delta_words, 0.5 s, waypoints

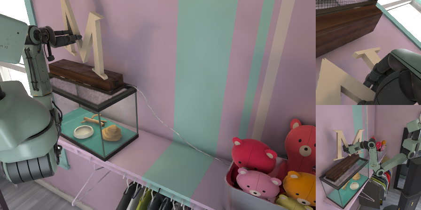R -380 306 1184, 75 3 66, -62 36 69, 24, tips 21 34 149, 27 77 150, 5 77 150, -16 76 146. Camera 864, 0 49 87, 100 0 0

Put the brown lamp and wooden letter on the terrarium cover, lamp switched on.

R left 36 down 39 away 64 tipnear 8 ccw 13 tipright 5 close 15t497537485i500480493m501488495r500496499
